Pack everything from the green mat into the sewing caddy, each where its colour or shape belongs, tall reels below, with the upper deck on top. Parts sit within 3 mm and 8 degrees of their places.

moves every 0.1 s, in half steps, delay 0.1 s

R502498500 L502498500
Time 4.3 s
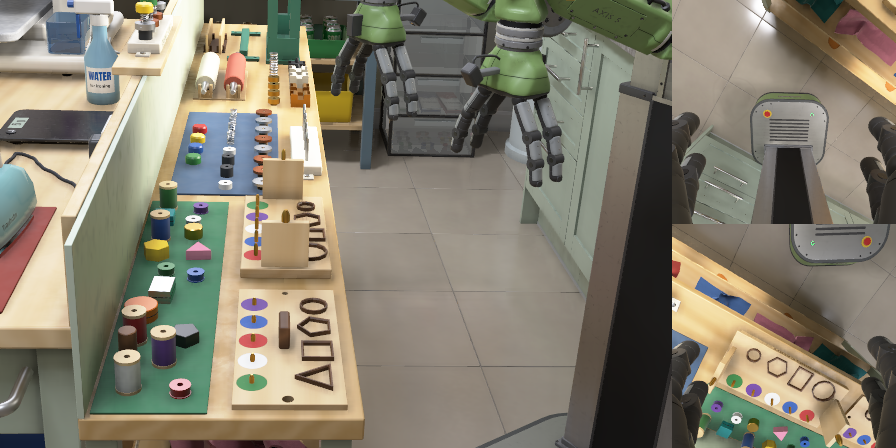C524 R522603616500600500558500419126t518426647i518574647m482574647r482426647e588568643 L564603551500600500442500581126t518574647i518426647m482426647r482574647e637559562

B502502500
B507507500
L502500500 B515515500
R502500496 B523523500
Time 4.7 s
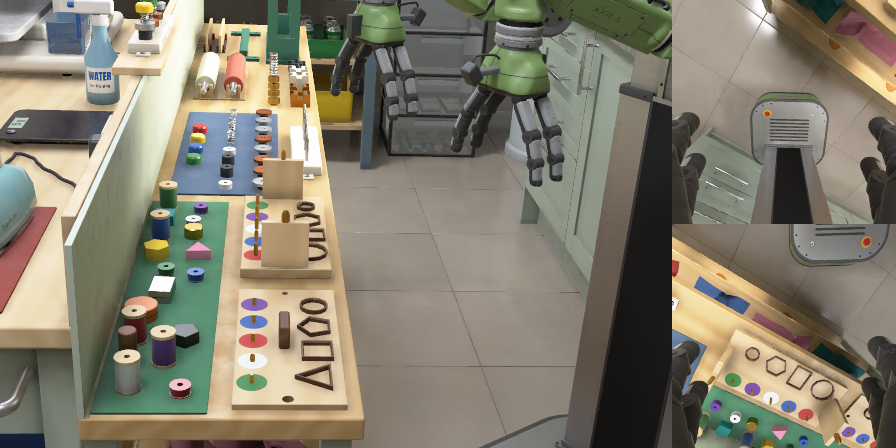C524 R521603614500600500558500419126t518426647i518574647m482574647r482426647e588568641 L563602550500600499442501581126t518574647i518426647m482426647r482574647e637559561

B531529500
B537535500
B543541500
B546545500
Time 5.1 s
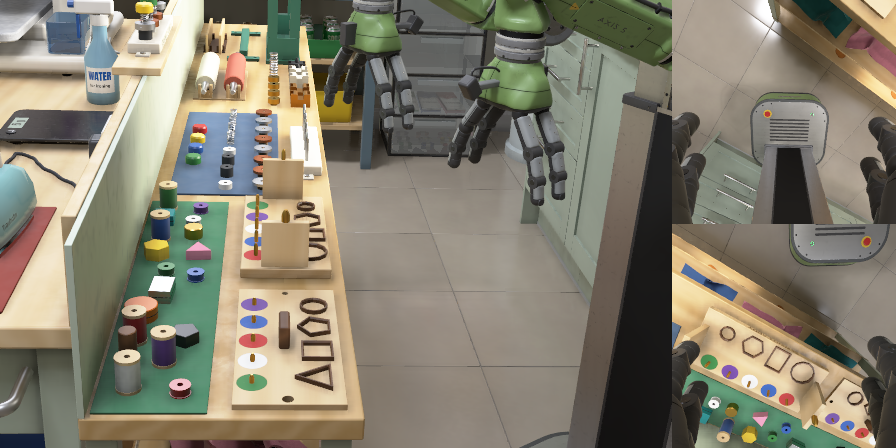C524 R518603596500600500558500419126t518426647i518574647m482574647r482426647e585568625 L560603531500600500442500581126t518574647i518426647m482426647r482574647e634559545

B549548500
B551549500
B552550500
B551549500
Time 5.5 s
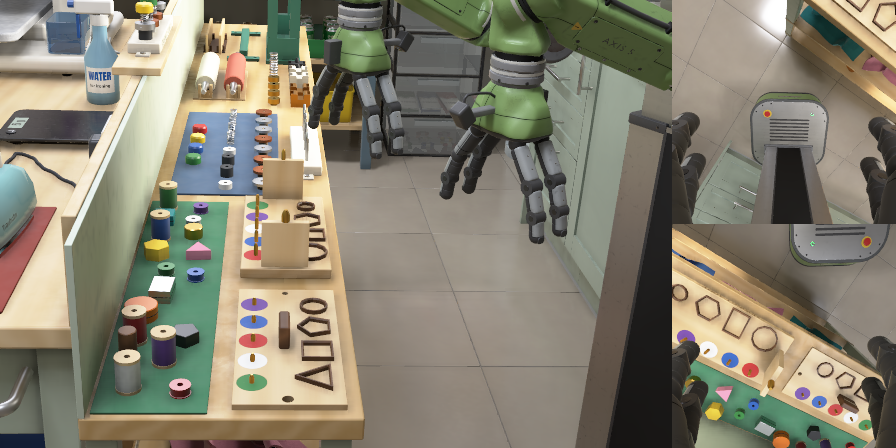C524 R513603568500600500558500419126t518426647i518574647m482574647r482426647e580568598 L555603503500600500442500581126t518574647i518426647m482426647r482574647e629559518

L502500500 B549548500
B546545500
B542541500
B537535500
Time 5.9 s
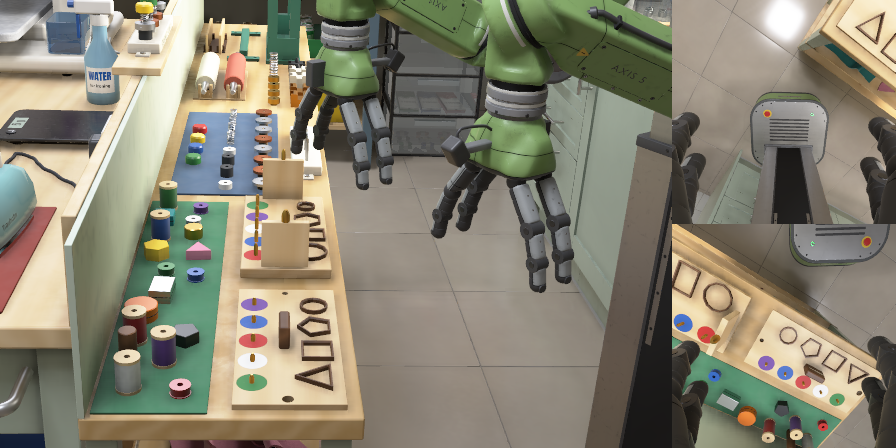C524 R508603540500600500558500419126t518426647i518574647m482574647r482426647e575568570 L550603475500600500442500581126t518574647i518426647m482426647r482574647e624559490

B530529500
B523522500
B516515500
B508508500
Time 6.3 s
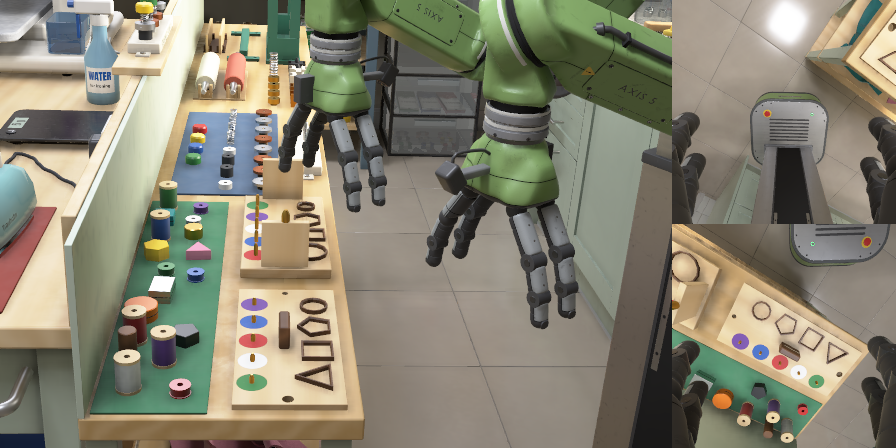C524 R505603524500600500558500419126t518426647i518574647m482574647r482426647e572568553 L547603459500600500442500581126t518574647i518426647m482426647r482574647e621559472

hold
hold
hold
hold
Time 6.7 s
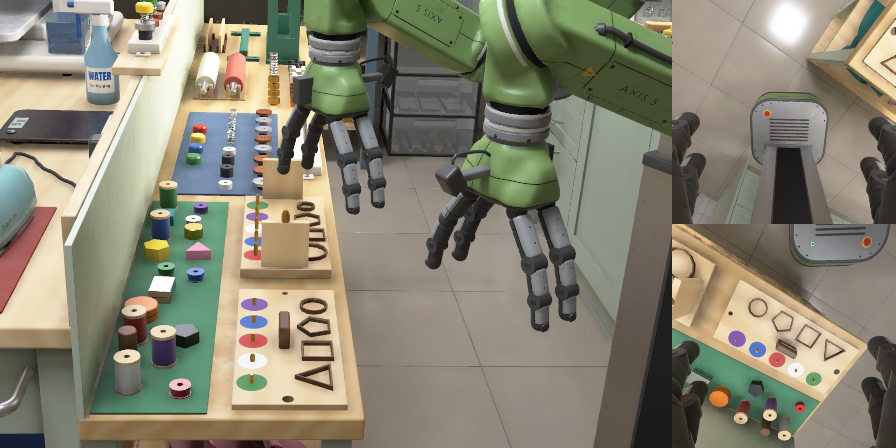C524 R505603523500600500558500419126t518426647i518574647m482574647r482426647e572568550 L547603459500600500442500581126t518574647i518426647m482426647r482574647e621559469

hold
hold
hold
hold
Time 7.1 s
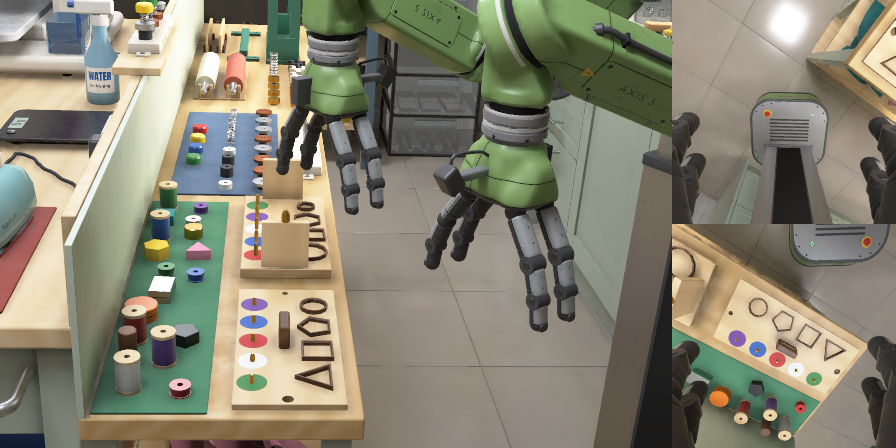C524 R505603523500600500558500419126t518426647i518574647m482574647r482426647e572568550 L547603458500600500442500581126t518574647i518426647m482426647r482574647e621559469

hold
hold
R502502502 L502502502
R502512500e498514500 L502512500e498514500
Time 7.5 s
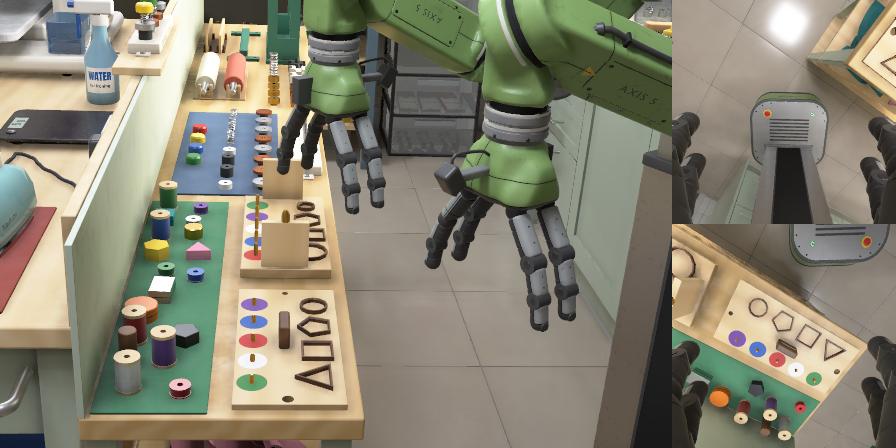C524 R505603523500600500558500419126t518426647i518574647m482574647r482426647e572568550 L547603459500600500442500581126t518574647i518426647m482426647r482574647e621559469

R502528498e500530500 L502528498e500530500
R502544500e500544500 L502544500e500542500
R502550500e500548500 L500548500e500546500
R502546502e500546500 L502546502e500546500
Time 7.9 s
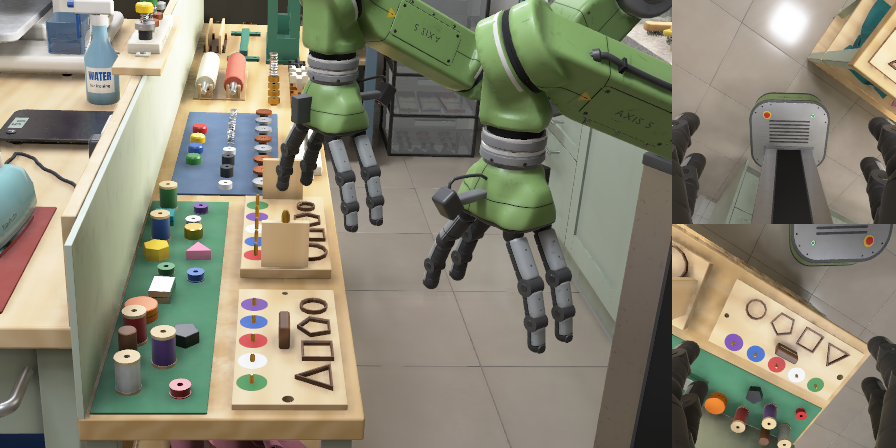C524 R505610523500600500558500419126t518426647i518574647m482574647r482426647e572573550 L547610458500600500442500581126t518574647i518426647m482426647r482574647e621565469

R502534500e500536500 L502534502e500540500
R502516502e498520500
L502502500
hold
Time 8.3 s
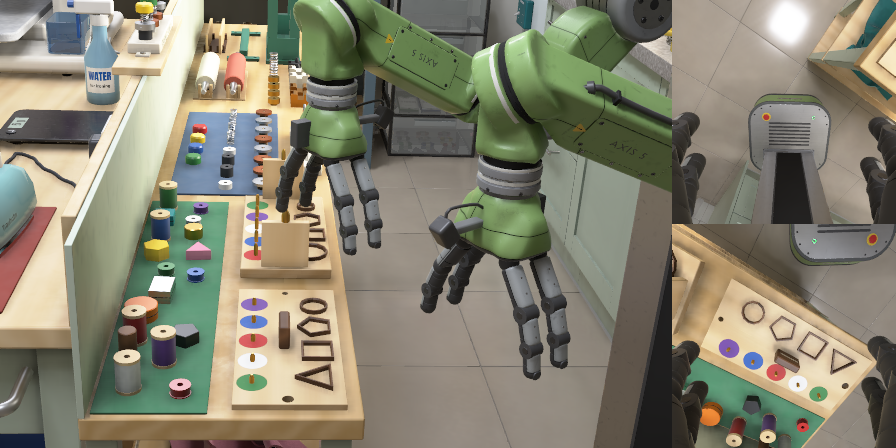C524 R505616523500600500558500419126t518426647i518574647m482574647r482426647e572581550 L547615459500600500442500581126t518574647i518426647m482426647r482574647e621572469

hold
hold
R486504493500502500500t500502500i500498500m500498500r500502500
R471510486500504500500t500508500i500492500m500492500r500508500e469502488
R459512478500504500500t500512500i500488500m500488500r500512500e461500484
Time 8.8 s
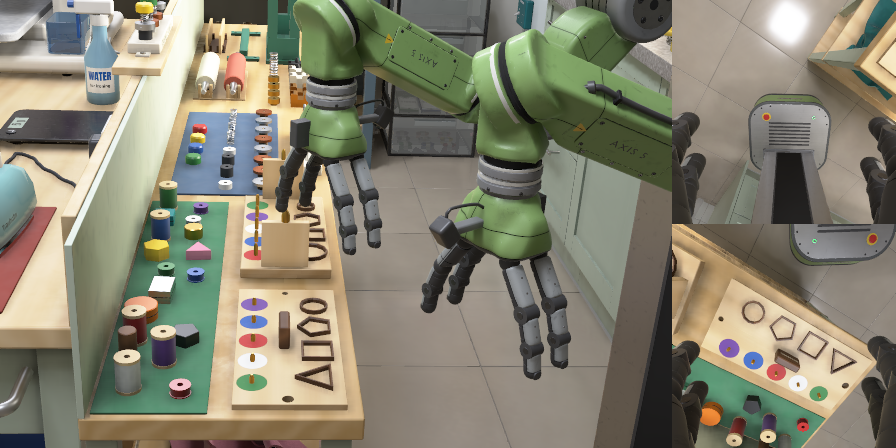C524 R504616523500600500558500418126t518427647i518573647m482573647r482427647e571581549 L547616458500600500442500581126t518574647i518426647m482426647r482574647e621572469

R457514476500504500500t500511500i500489500m500489500r500511500e459500484
R455516477500506502500t500508499i500489499m500489499r500511499e459500482
R457516478500506502500t500506500i500489500m500489500r500511500e463498484
R457516478498506502500t500505500i500489500m500489500r500511500
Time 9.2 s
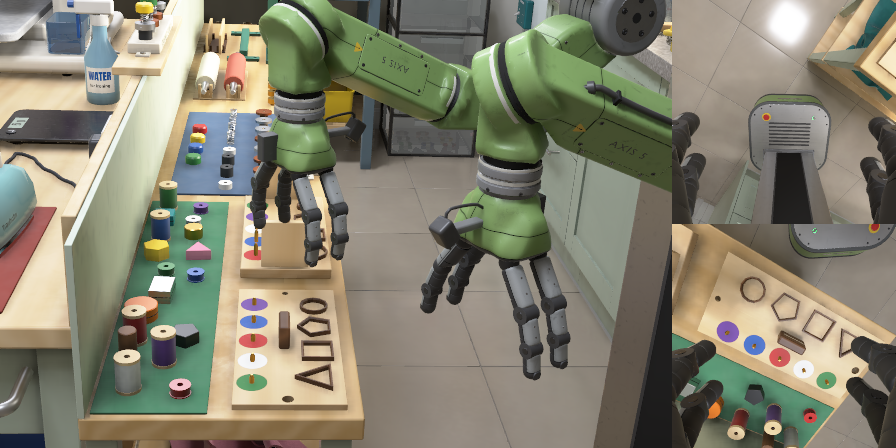C524 R495619518501600501555500416103t518440647i518559647m482559647r482441647e562581546 L547616458500600500442500581126t518574647i518426647m482426647r482574647e621572469

R457516478498504502500t500506500i500488500m500488500r500512500
R455518479500506502500t500507500i500489500m500489500r500511500
R455516477500506502500t500508500i500489500m500489500r500511500
R457518476500506502500t500509500i500488500m500488500r500512500
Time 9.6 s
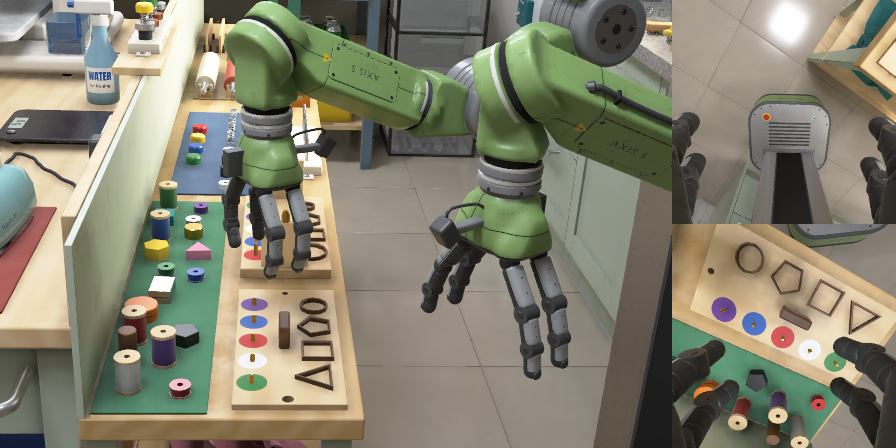C524 R485623514501600500552500414081t518448647i518545647m482545647r482455647e553581542 L547616458500600500442500581126t518574647i518426647m482426647r482574647e621572469

R457518478498504502500t500509500i500488500m500488500r500512500
R457520478498504502500t500509500i500488500m500488500r500512500
R457520478500506502500t500510500i500495500m500495500r500505500
R459520478500506502500t500512500i500495500m500495500r500505500
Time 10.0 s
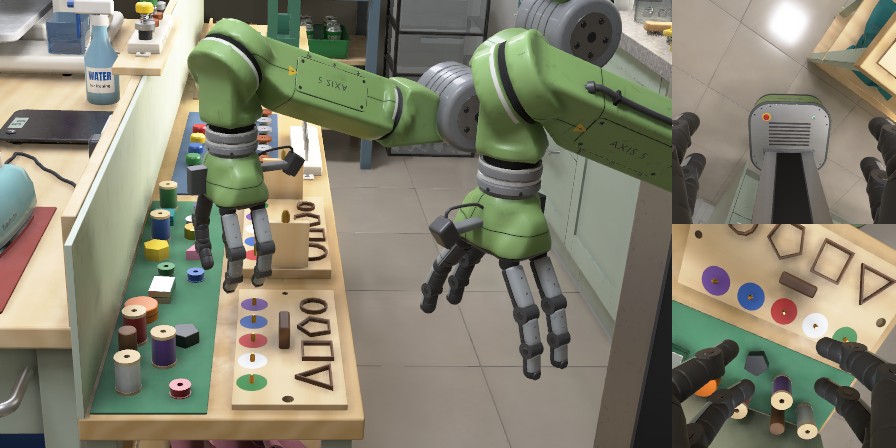C524 R476627509500600500549500413056t518459647i518531647m482531647r482469647e545582538 L547616458500600500442500581126t518574647i518426647m482426647r482574647e621572469

R459522480500506502500t500512500
R461526480498506502500t500507499i500486497m500486497r500514497
R463528480t500501500i500499500m500499500r500501500
R469532484498504502500t500501500
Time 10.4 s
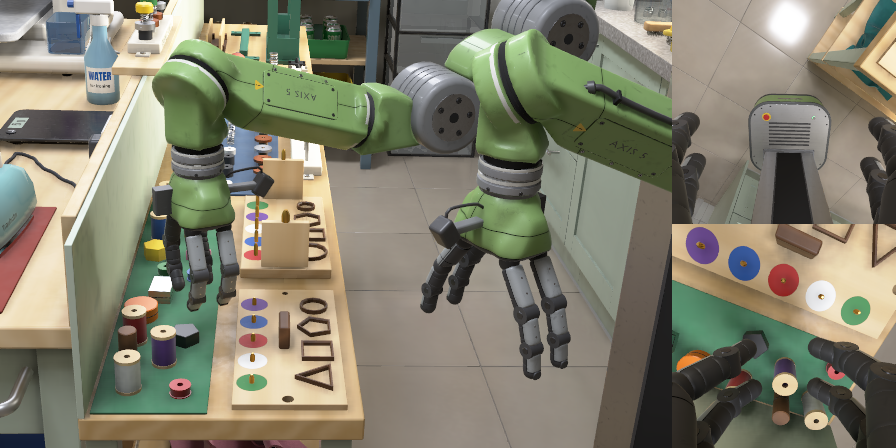C524 R467632504500600501545500411036t518472647i518525646m482525646r482475646e537582535 L547616458500600500442500581126t518574647i518426647m482426647r482574647e621572469

R477532489500504502500i500505501m500505501r500495501
R488522495500504502500t500502500
hold
hold
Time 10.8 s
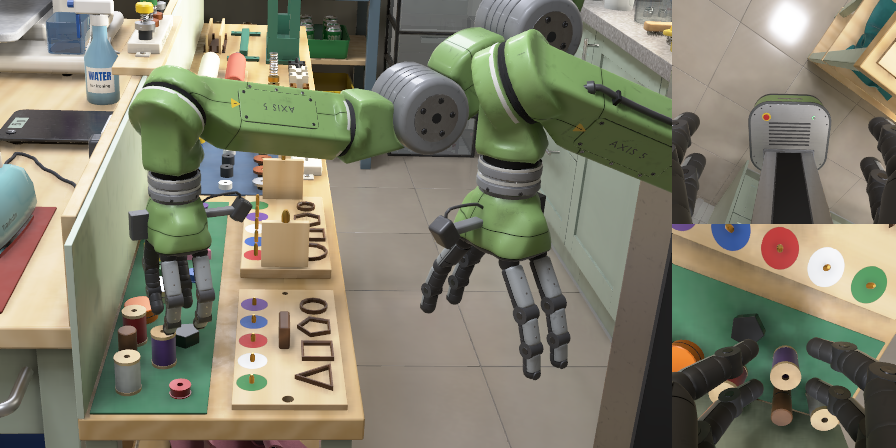C524 R461639502500600500542500409036t518473647i518526647m482526647r482474647e532581532 L547616458500600500442500581126t518574647i518426647m482426647r482574647e621572469

R504498502500500500500
hold
hold
hold
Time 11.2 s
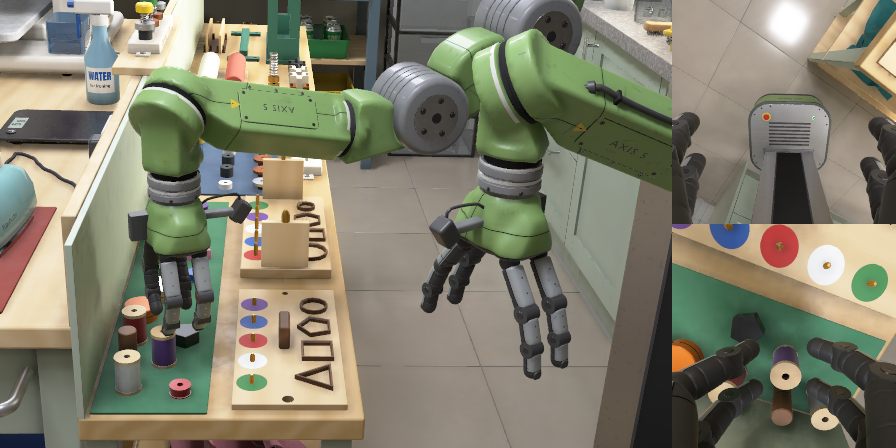C524 R461639502500600500542500409036t518474647i518526647m482526647r482474647e532581533 L547616458500600500442500581126t518574647i518426647m482426647r482574647e621572469

hold
R504496500
hold
hold
hold
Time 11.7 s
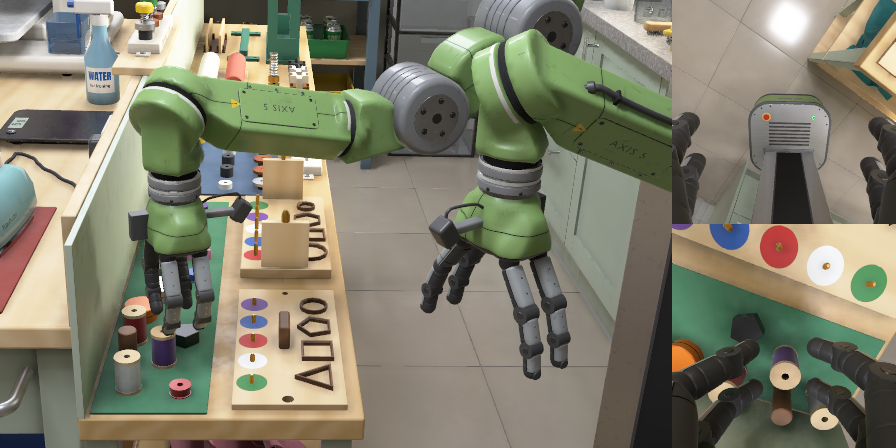C524 R461638502500600500542500409036t518474647i518526647m482526647r482474647e532581533 L547616458500600500442500581126t518574647i518426647m482426647r482574647e621572469

R502510500
R502522500
R502528500
R502524500
R504518500
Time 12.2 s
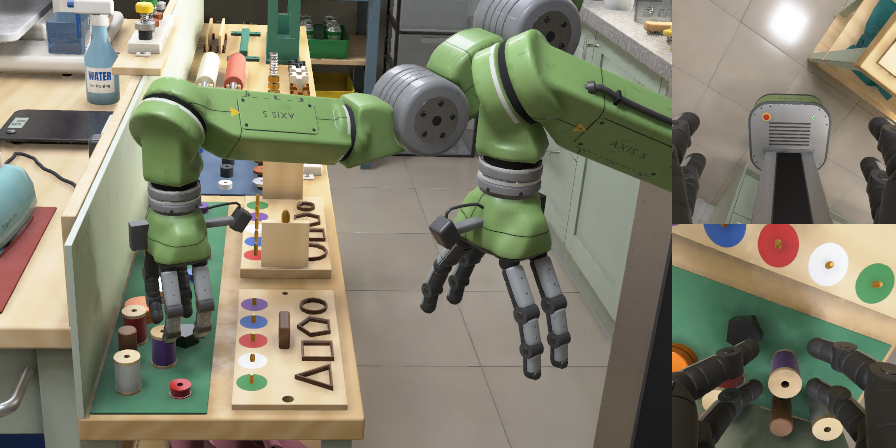C524 R461642502500600500542500409036t518474647i518526647m482526647r482474647e532582532 L547616458500600500442500581126t518574647i518426647m482426647r482574647e621572469

R502512500
hold
hold
hold
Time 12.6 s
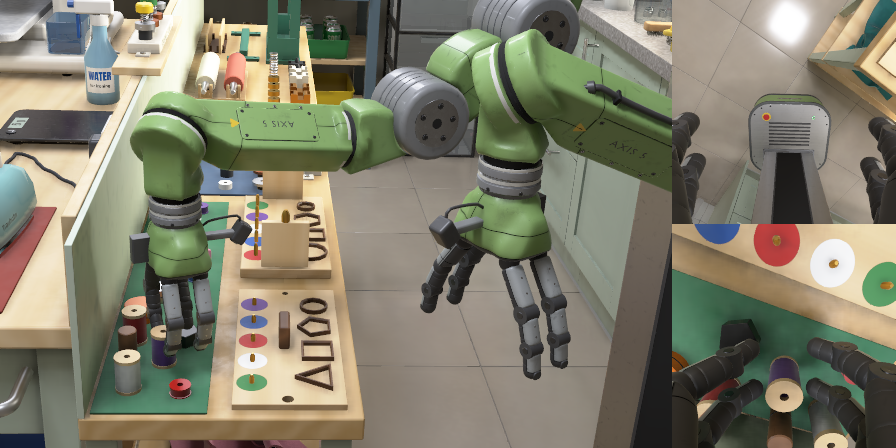C524 R461646502500600500542500409036t518474647i518526647m482526647r482474647e532583533 L547616458500600500442500581126t518574647i518426647m482426647r482574647e621572469

hold
Rm500492500r500508500
hold
hold
Rm500494500r500506500
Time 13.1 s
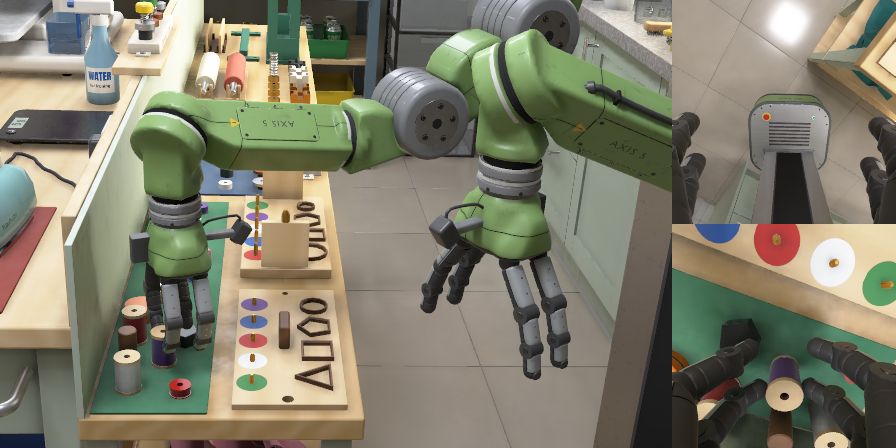C524 R461645502500600500542500409036t518474647i518526647m482521647r482479647e532583533 L547616458500600500442500581126t518574647i518426647m482426647r482574647e621572469

Rm500492499r500508499
Rm500489498r500511498
Rm500487496r500513496
Rm500486495r500514495
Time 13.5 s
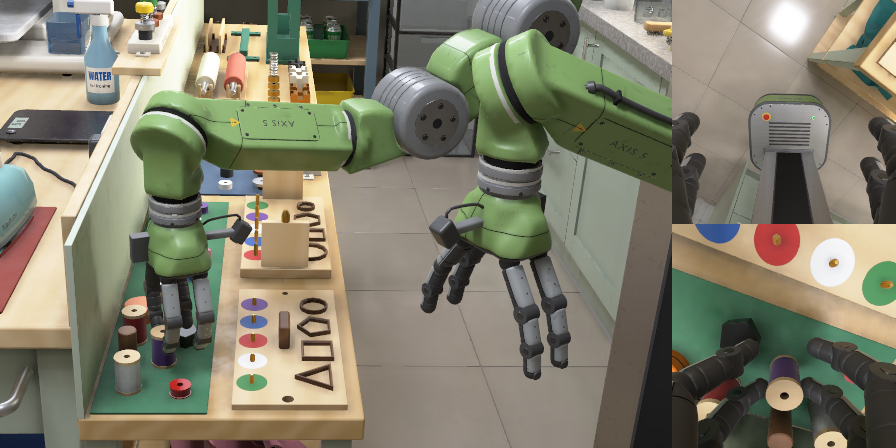C524 R461645502500600500542500409036t518474647i518526647m482520648r482480648e532583533 L547616458500600500442500581126t518574647i518426647m482426647r482574647e621572469

hold
hold
R502478504
R505454514
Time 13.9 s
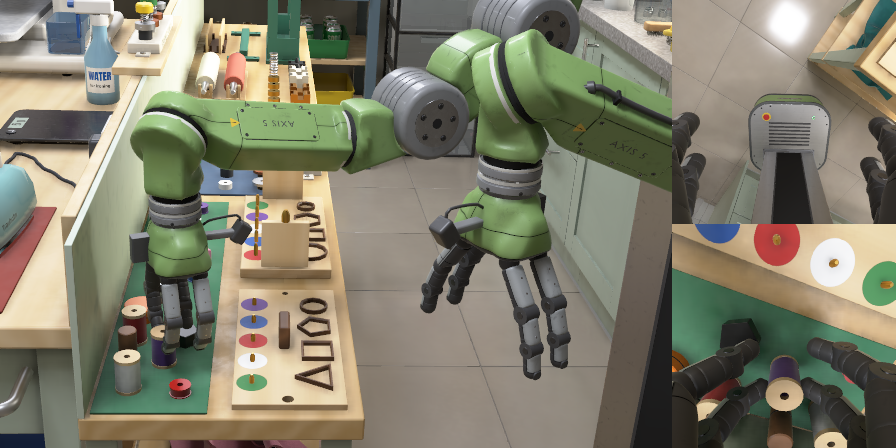C524 R461645502500600500542500409036t518474647i518526647m482520648r482480648e532583533 L547616458500600500442500581126t518574647i518426647m482426647r482574647e621572469

R510436539
R516434569
R519440593
R522452607
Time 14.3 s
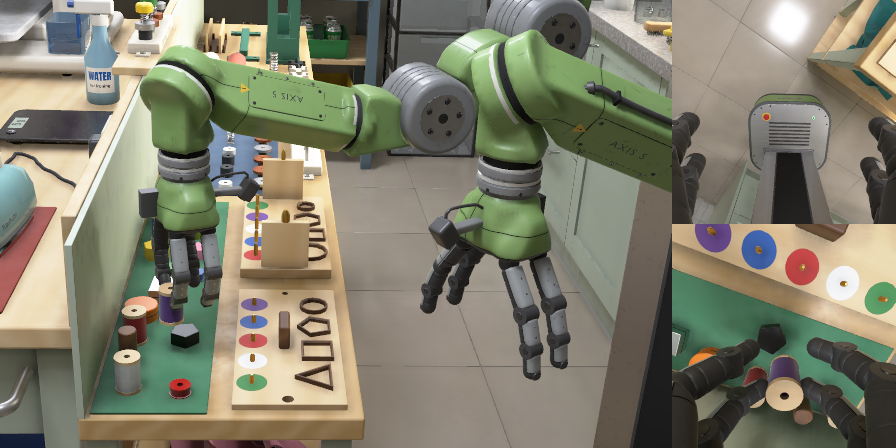C524 R463633511499600500542500409036t518474647i518526647m482520648r482480648e535582536 L547616458500600500442500581126t518574647i518426647m482426647r482574647e621572469

R525464613
R523472615
R523480615
R523484615
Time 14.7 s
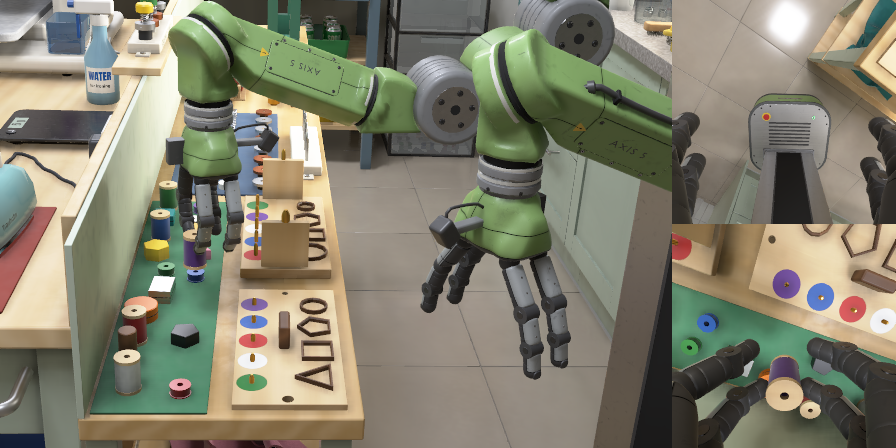C524 R468626534499600500542500409036t518474647i518526647m482520648r482480648e542582545 L547616459500600500442500581126t518574647i518426647m482426647r482574647e621572469

R525488617
R525492619
R525496619
R525498617
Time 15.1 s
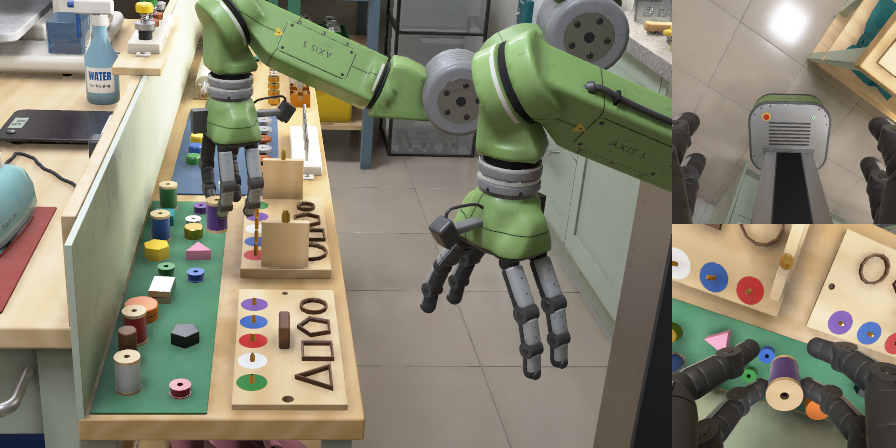C524 R472624558499600500542500409036t518474647i518526647m482520648r482480648e547581552 L547616458500600500442500581126t518574647i518426647m482426647r482574647e621572469

R525502617
R525504617
R523508617
R523512615
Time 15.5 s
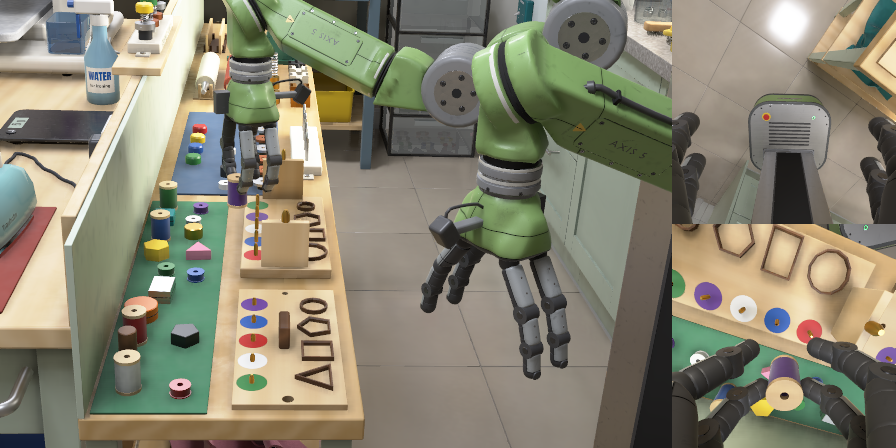C524 R477625582500600499542500409036t518474647i518526647m482520648r482480648e549581559 L547616459500600500442500581126t518574647i518426647m482426647r482574647e621572469

R522522611
R522528603
R519536577
R513536549
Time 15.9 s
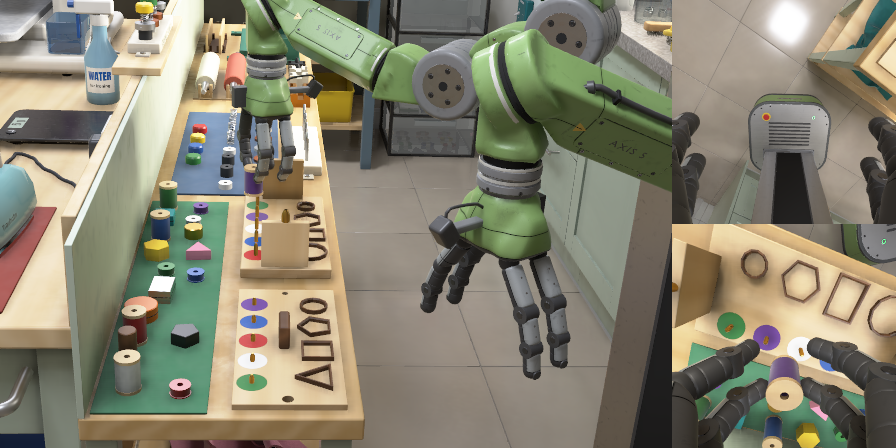C524 R481630604500600499542500409036t518474647i518526647m482520648r482480648e547581566 L547616459500600500442500581126t518574647i518426647m482426647r482574647e621572469

R507524522
R502508506
hold
hold
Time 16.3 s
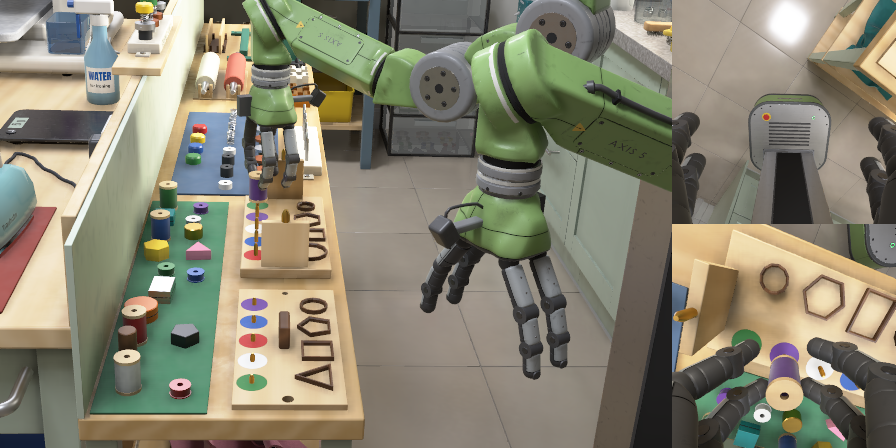C524 R482634608500600500542500409036t518474647i518526647m482520648r482480648e547582568 L547616459500600500442500581126t518574647i518426647m482426647r482574647e621572469

hold
hold
R502504500500500502500
R502510500
R502514500
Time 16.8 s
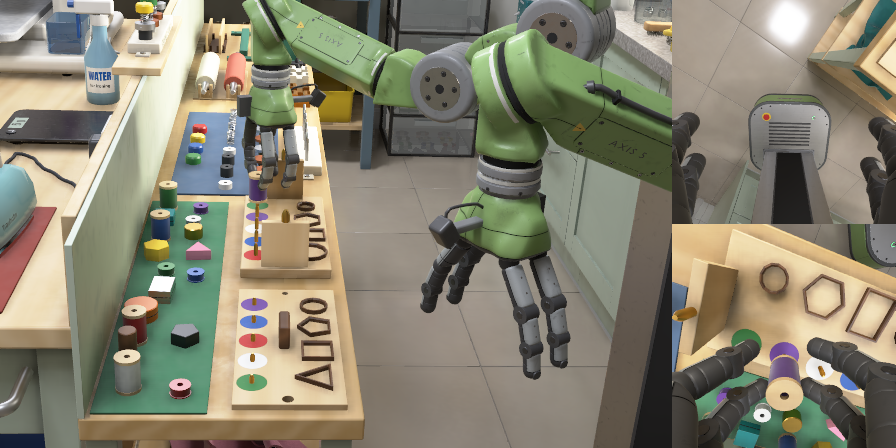C524 R482634608499600500542500409036t518474647i518526647m482520648r482480648e547582568 L547616459500600500442500581126t518574647i518426647m482426647r482574647e621572469

R502514500
R502520500
R502524500
R502522500
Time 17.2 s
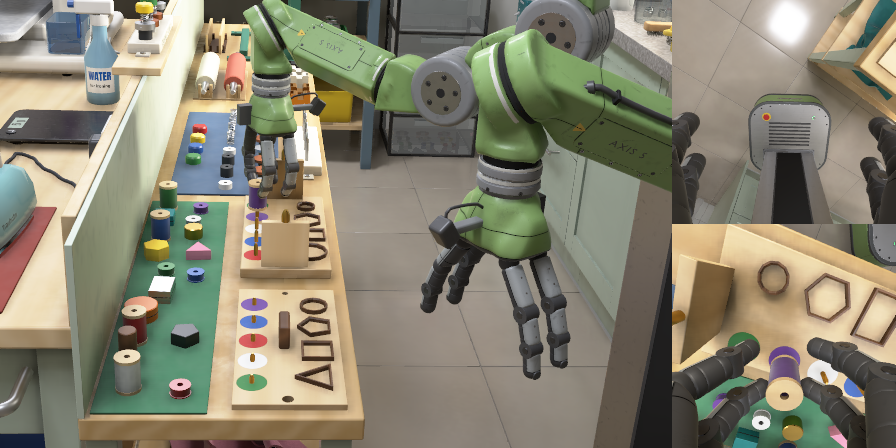C524 R482638608499600500542501409036t518474647i518526647m482520648r482480648e548584568 L547616459500600500442500581126t518574647i518426647m482426647r482574647e621572469

R502514500500500502500
hold
hold
hold
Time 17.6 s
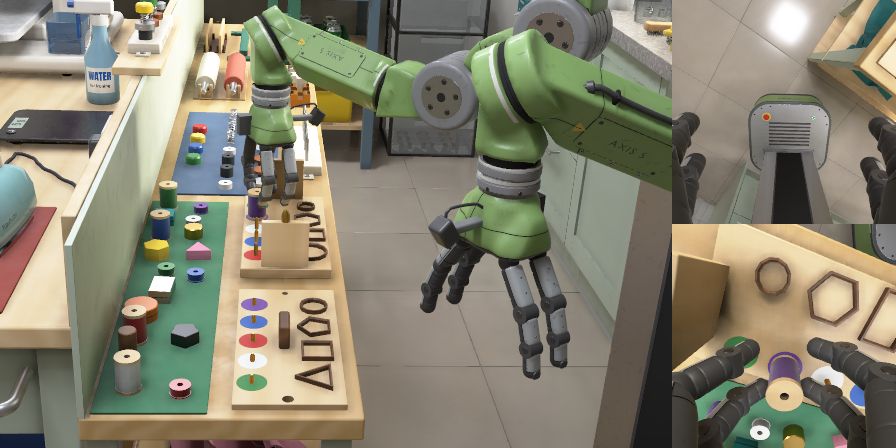C524 R481642608499600500542501409036t518474647i518526647m482520648r482480648e548585568 L547616459500600500442500581126t518574647i518426647m482426647r482574647e621572469

hold
Rm500509500r500489500
Rm500511500
Rm500512500r500489500
Rm500505500
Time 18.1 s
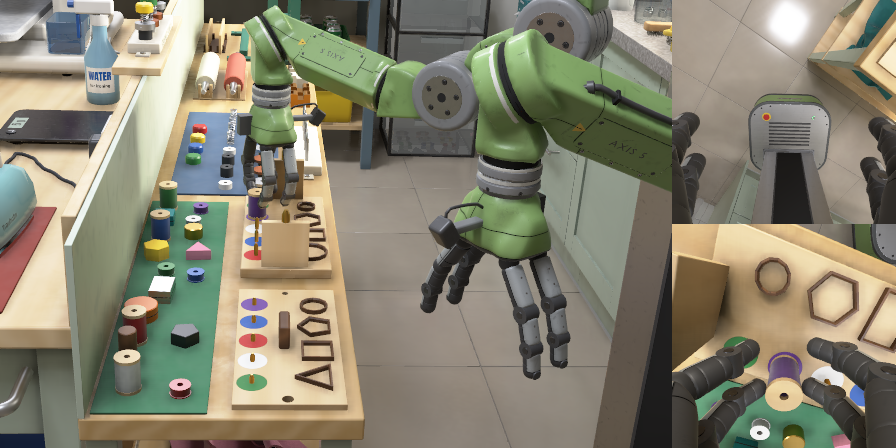C524 R482642608499600500542501409036t518474647i518526647m482525647r482474648e548585568 L547616459500600500442500581126t518574647i518426647m482426647r482574647e621572469

Rm500498499r500500499
Rr500503499
Rm500496499
Rm500498500
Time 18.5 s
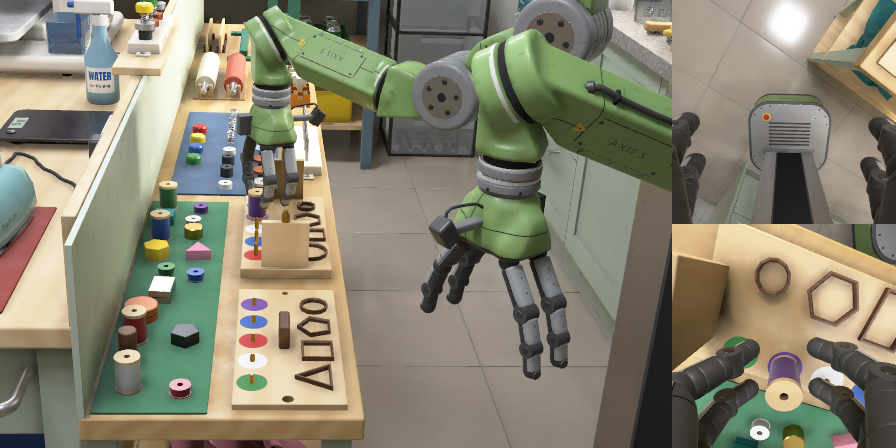C524 R482642608499600500542501409036t518474647i518526647m482527647r482471647e548585568 L547616459500600500442500581126t518574647i518426647m482426647r482574647e621572469

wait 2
R502478498t500494500i500506500m500506500r500496500
R500456494
R488446467500498500500m500505500r500497500
R474454431500494500500
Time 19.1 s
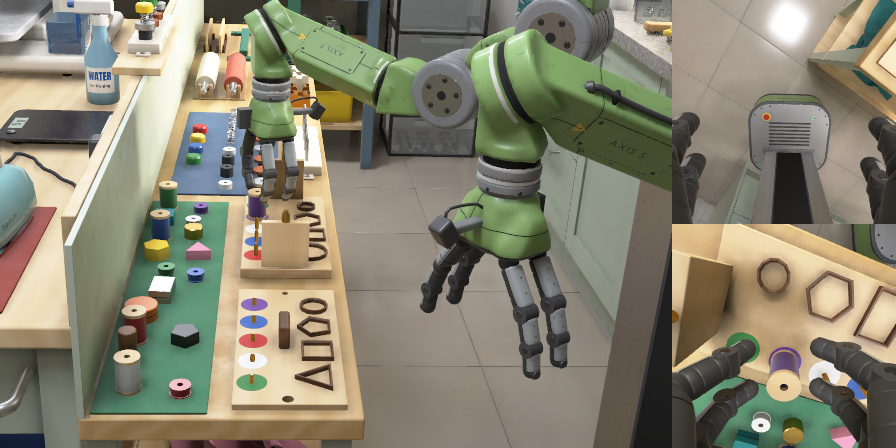C524 R481638608498600500542501409044t518470647i518530647m482530647r482469647e548584568 L547616459500600500442500581126t518574647i518426647m482426647r482574647e621572469

R462468406500492498500
R456480398498492498500
R456492394498492500500
R456498394500490500500
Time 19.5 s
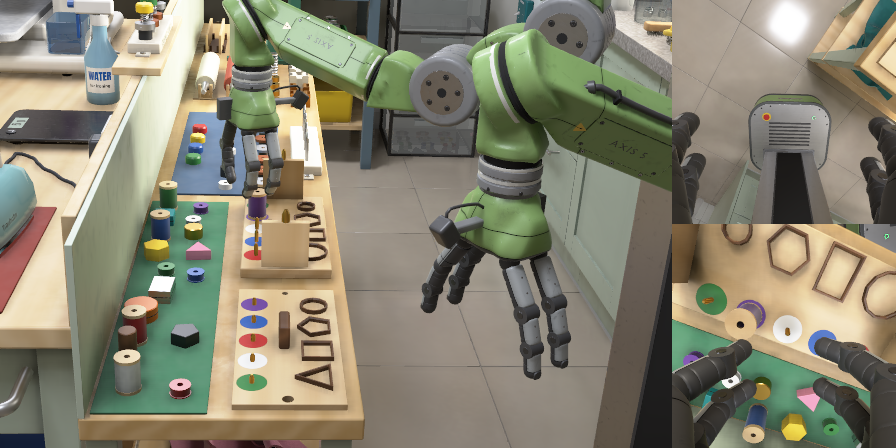C524 R474631591499600500546501411048t518468647i518532647m482532647r482468647e545582563 L547616458500600500442500581126t518574647i518426647m482426647r482574647e621572469

R456502394500490500500
R456506396498492500500
R456514396498492500500
R458520398498492502500
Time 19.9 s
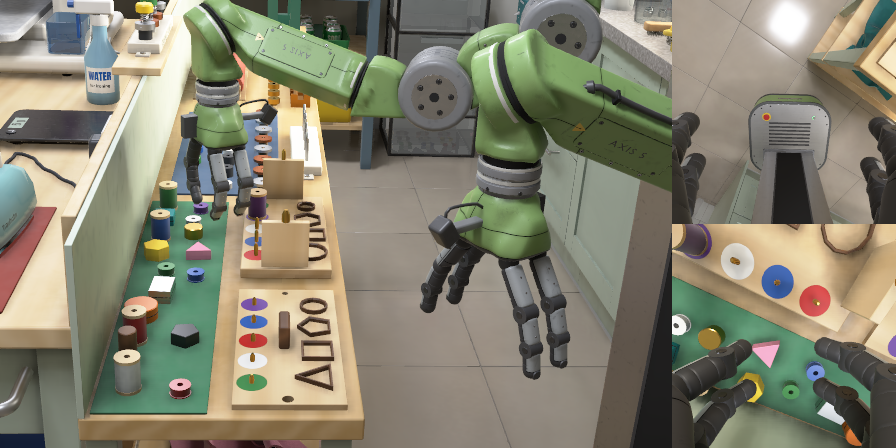C524 R464632570500600501552501414048t518468647i518532647m482532647r482468647e540582557 L547616459500600500442500581126t518574647i518426647m482426647r482574647e621572469

R460530402498492502500
R465540412498492500500
R474546437500494500500
R486546465500496502500
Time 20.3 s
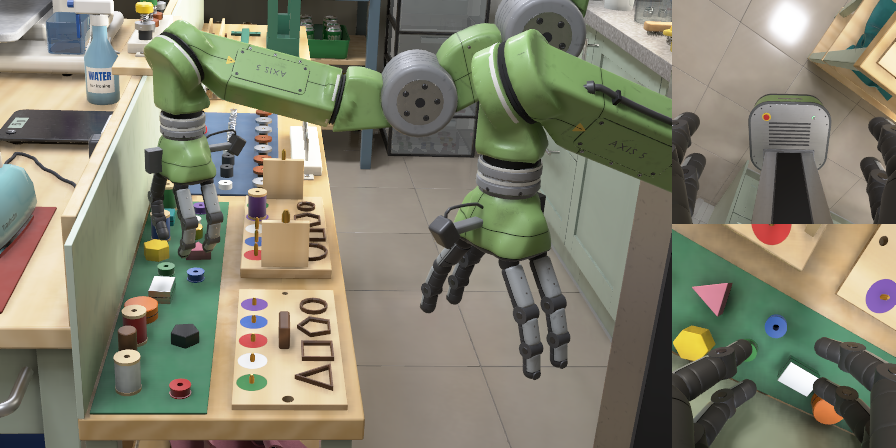C524 R456638550500600500557500418048t518468647i518532647m482532647r482468647e532582551 L547616458500600500442500581126t518574647i518426647m482426647r482574647e621572469

R497530486
R502510498498498502500
hold
hold
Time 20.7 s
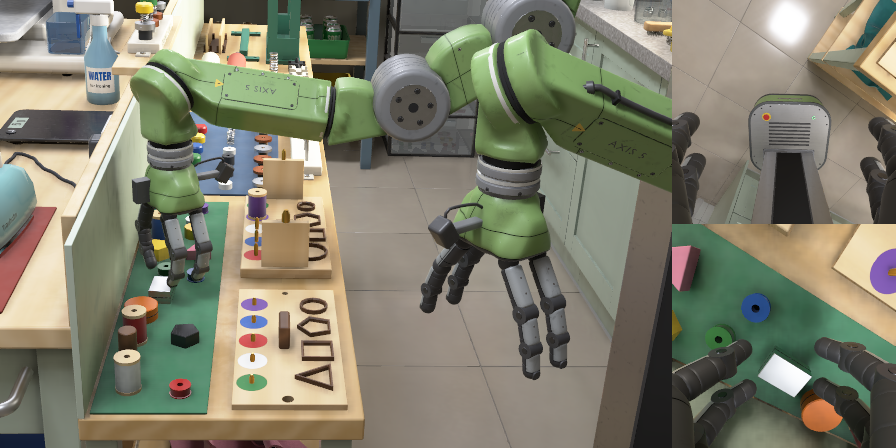C524 R453644545500600500558500419048t518468647i518532647m482532647r482468647e531583549 L547616459500600500442500581126t518574647i518426647m482426647r482574647e621572469

R502506498t500497500i500503500m500503500r500497500
R502516498t500494500i500506500m500506500r500494500
R502522498500502500500
R502520500
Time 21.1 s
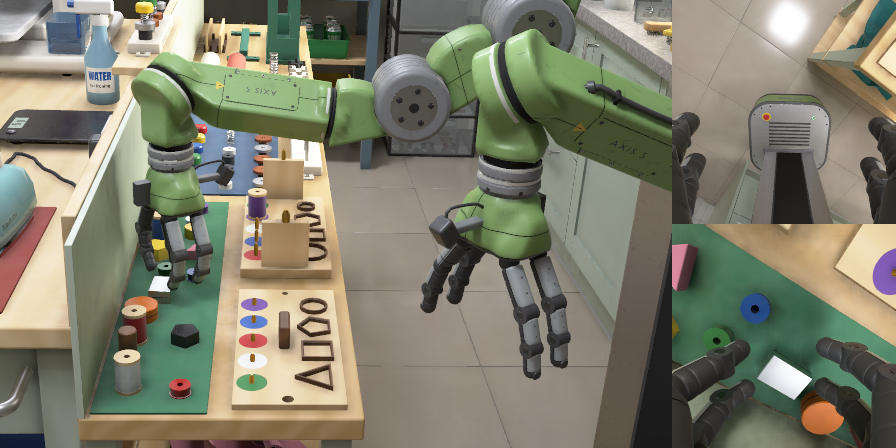C524 R453646545500600500558500419053t518465647i518534647m482534647r482466647e531583549 L547616459500600500442500581126t518574647i518426647m482426647r482574647e621572469

R504514500
R504510500
hold
hold
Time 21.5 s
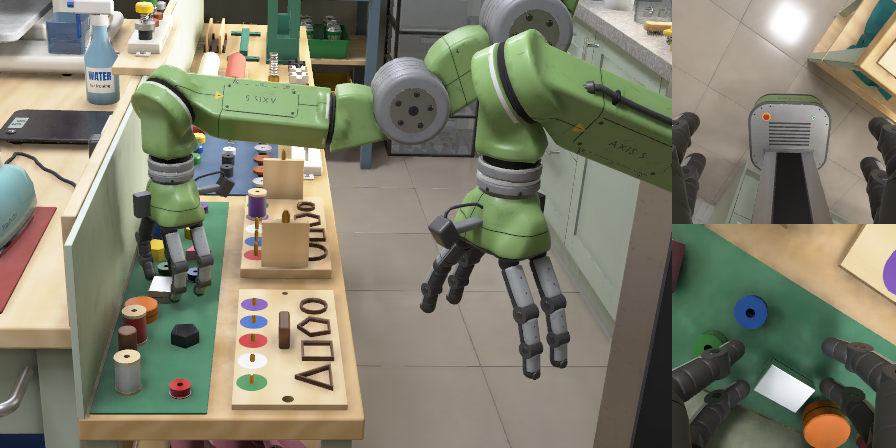C524 R453650545500600500558500418059t518462647i518537647m482538647r482463647e531584549 L547616459500600500442500581126t518574647i518426647m482426647r482574647e621572469

hold
Rm500492500r500506500
hold
hold
Rm500495500r500504500
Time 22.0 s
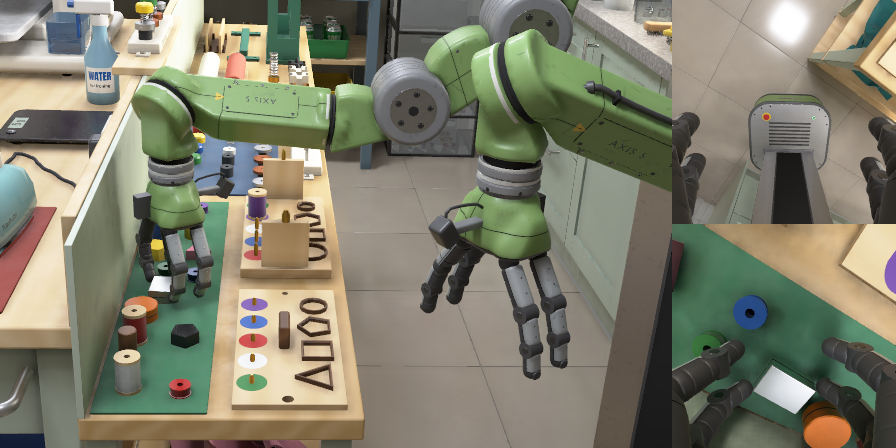C524 R453650545500600500558500418059t518462647i518538647m482533647r482466647e531584549 L547616459500600500442500581126t518574647i518426647m482426647r482574647e621572469

R502498500m500492499r500507500
Rm500490498r500509499
Rm500488497r500511498
Rm500486497r500513498
Rm500485496r500515497
hold
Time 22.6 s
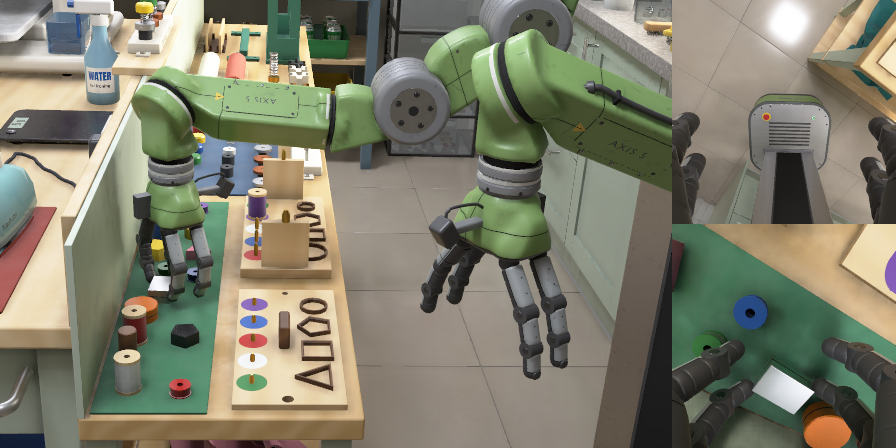C524 R453650545500600500558500418059t518462647i518538647m482531647r482467647e531584549 L547616459500600500442500581126t518574647i518426647m482426647r482574647e621572469

hold
R498480500500506500500
R496458504500516500500
R499434514500532502500
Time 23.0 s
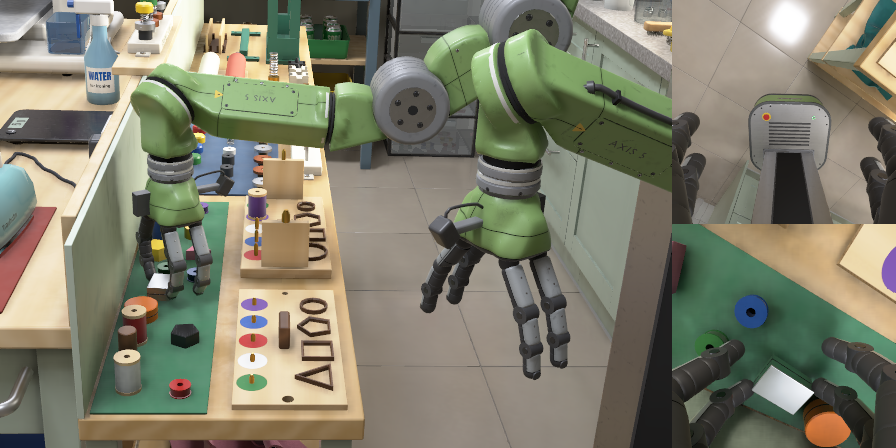C524 R453648545500600500556500417059t518462647i518538647m482531646r482467647e530584549 L547616459500600500442500581126t518574647i518426647m482426647r482574647e621572469

R510426525500542500500
R526426539500548500500
R543438550500550500500
R557454557500552498500
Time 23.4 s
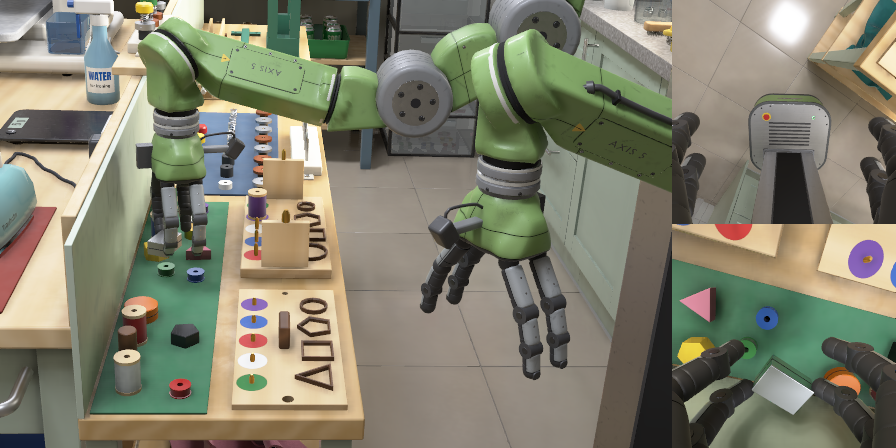C524 R456634551499600500529501404059t518462647i518538647m482531646r482467647e532582551 L547616459500600500442500581126t518574647i518426647m482426647r482574647e621572469

R564466560500552498500
R568478560500552498500
R570486560500550498500
R574492560500550498500e557506513 Le500502500
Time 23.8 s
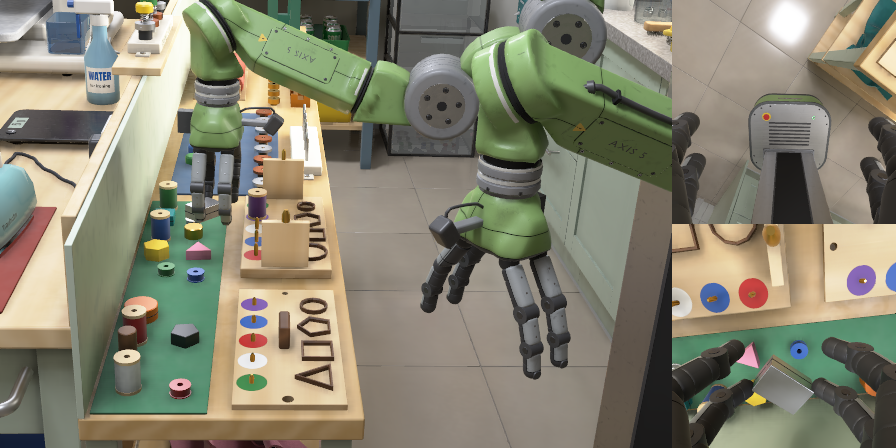C524 R468628563499600500493500400059t518462647i518538647m482531646r482467647e542584554 L547616459500600500442500581126t518574647i518426647m482426647r482574647e621572469

R575498558500552498500e557508509
R577506556500552500500e556512505
R575512556500550500500e556516503
R577518552500550498500
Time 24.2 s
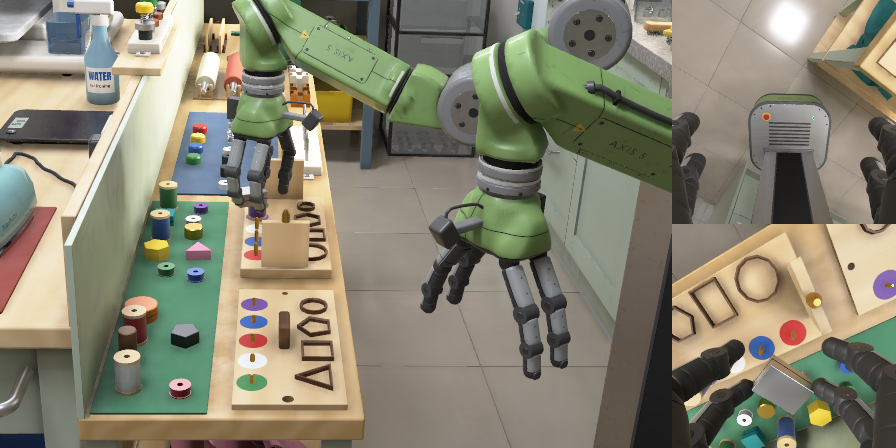C524 R483628575499600500458499409059t518462647i518538647m482531646r482467647e554586556 L547616459500600500442500581126t518574647i518426647m482426647r482574647e621573469

R575524548500550498500
R572536540500550498500
R566546530502548500500
R545552515502532500500
